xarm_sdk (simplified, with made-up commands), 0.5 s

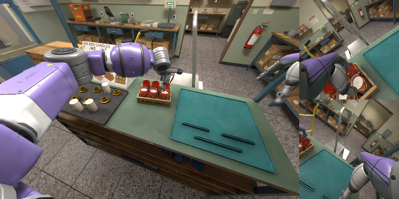R 497 -254 307, 0 0 -100, 100 0 0, 96, tips 15 -12 123, 21 106 124, 4 106 125, -13 107 122. L 612 91 146, 0 -1 -100, -100 0 0, 58, tips 15 -10 125, 23 -83 126, 7 -83 125, -10 -40 66. Base. Camera 139 26 509, 66 23 -72, 32 -95 0
right.set_servo_cartesian([497.1, -253.7, 306.7, 179.9, 0.0, 89.8])
right.set_gripper_position(850)
right.move_thumb(15.0, -12.1, 123.1)
right.move_index(21.1, 105.7, 124.2)
right.move_middle(4.0, 106.3, 125.3)
right.move_ring(-12.5, 106.7, 121.6)
left.set_servo_cartesian([612.1, 91.1, 146.0, -179.8, -0.7, -89.9])
left.set_gripper_position(512)
left.move_thumb(15.0, -10.3, 124.5)
left.move_index(23.4, -83.2, 125.6)
left.move_middle(6.6, -83.0, 125.3)
left.move_ring(-9.9, -40.3, 65.6)
base.move(0.0, 0.0, 0.0)

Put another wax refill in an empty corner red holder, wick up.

right.set_servo_cartesian([496.9, -253.2, 306.7, 179.9, 0.1, 89.8])
right.move_thumb(14.9, -12.0, 123.1)
left.set_servo_cartesian([603.0, 200.1, 154.1, -179.9, -0.2, -89.9])
left.set_gripper_position(515)
left.move_thumb(15.1, -10.4, 124.5)
left.move_index(23.3, -83.1, 125.6)
left.move_middle(6.5, -83.1, 125.2)
left.move_ring(-9.8, -40.4, 65.8)
base.move(0.0, 0.1, 0.0)
